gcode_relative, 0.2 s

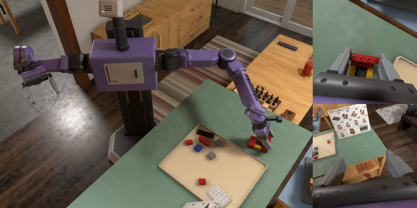R 408 -298 1198, 73 48 -48, 58 -81 7, 94. L 430 720 845, 22 48 -85, 91 -40 0, 63. Camera 1225 213 2033, -67 -4 -74, 0 100 -5

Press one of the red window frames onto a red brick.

T1 G91 G1 X0.1 Y0.1 Z0.0
T2 G91 G1 X0.0 Y0.1 Z3.6 A0.4 B-0.1 C0.0 S77.6
